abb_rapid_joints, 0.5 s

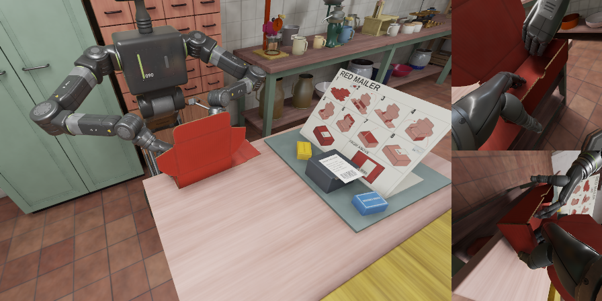R joints 70 42 -76 98 73 -48 -55, 543 -101 851, 55 -5 -83, -9 99 -12, 4, tips 21 36 124, 21 55 124, 4 54 124, -12 56 120, -27 55 109. L joints 60 40 -69 110 51 -57 43, 469 54 837, -8 -21 -97, -88 48 -4, 96, tips 15 11 123, 21 -106 124, 4 -108 125, -12 -107 121, -28 -105 102. Torso joints 260. Base. Camera 1175 -182 1430, -71 33 -62, 45 89 -4
T_ROB_R: MoveAbsJ [70.1,41.7,-75.9,98.0,73.5,-47.6,-54.8], vmax, fine, tool0;
T_ROB_R: g_MoveTo 3.7;
T_ROB_R: Set_thumb [21.1,35.9,123.6];
T_ROB_R: Set_index [21.2,55.0,124.2];
T_ROB_R: Set_middle [4.5,54.2,123.7];
T_ROB_R: Set_ring [-11.9,56.5,120.3];
T_ROB_R: Set_little [-27.3,54.8,108.9];
T_ROB_L: MoveAbsJ [60.0,40.4,-69.4,109.8,50.8,-57.3,42.7], vmax, fine, tool0;
T_ROB_L: g_MoveTo 96.0;
T_ROB_L: Set_thumb [15.4,11.2,123.3];
T_ROB_L: Set_index [20.9,-106.1,124.0];
T_ROB_L: Set_middle [3.8,-107.7,124.9];
T_ROB_L: Set_ring [-12.4,-107.0,121.3];
T_ROB_L: Set_little [-28.1,-104.5,102.1];
Set_torso [259.6];
Set_base [0.0,0.0,0.0];

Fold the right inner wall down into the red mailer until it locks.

T_ROB_R: MoveAbsJ [62.6,46.1,-75.6,101.3,67.1,-31.3,-63.5], vmax, fine, tool0;
T_ROB_R: g_MoveTo 0.0;
T_ROB_R: Set_thumb [19.7,52.2,117.5];
T_ROB_R: Set_index [20.6,47.2,121.4];
T_ROB_R: Set_middle [4.5,50.5,122.1];
T_ROB_R: Set_ring [-11.9,56.4,120.3];
T_ROB_R: Set_little [-27.2,54.8,108.9];
T_ROB_L: MoveAbsJ [60.3,39.0,-70.9,106.7,55.0,-59.1,40.6], vmax, fine, tool0;
T_ROB_L: g_MoveTo 89.4;
T_ROB_L: Set_thumb [15.4,12.2,123.3];
T_ROB_L: Set_index [21.1,-106.7,124.0];
T_ROB_L: Set_middle [3.8,-88.6,127.9];
T_ROB_L: Set_ring [-12.2,-107.3,121.3];
T_ROB_L: Set_little [-28.0,-104.8,101.9];
Set_torso [258.4];
